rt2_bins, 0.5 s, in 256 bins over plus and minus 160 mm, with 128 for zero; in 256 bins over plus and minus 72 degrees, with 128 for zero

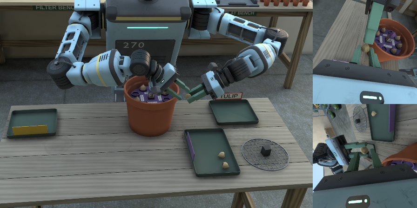R 479 102 997, 1 78 -62, 1 -62 -78, 33. L 480 131 977, 1 -83 -55, -100 0 -1, 23. Base. Camera 1642 -188 1780, -81 13 -58, 13 99 5

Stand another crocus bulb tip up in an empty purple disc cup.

0 128 137 121 128 128 128 178 128 128 128 128 128 128 209 128 128 128
